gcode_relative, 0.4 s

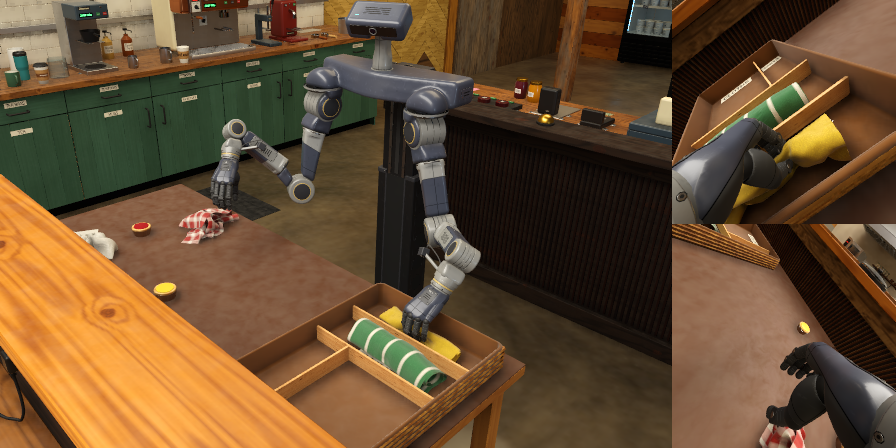R 419 -302 148, 0 0 -100, 84 54 0, 57, tips 15 11 124, 21 83 125, 4 83 125, -12 83 121, -27 86 109. L 436 467 27, -1 -13 -99, -99 14 -1, 0, tips 17 -44 122, 25 -56 126, 4 -53 124, -12 -50 122, -28 -52 110. Base. Camera 1497 1201 964, -65 -62 -44, -69 72 0

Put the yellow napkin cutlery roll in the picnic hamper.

T1 G91 G1 X0.0 Y0.0 Z0.0 A0.0 B0.0 C0.0 S56.9
T2 G91 G1 X-1.2 Y0.0 Z-1.9 A0.8 B0.9 C0.4 S0.0
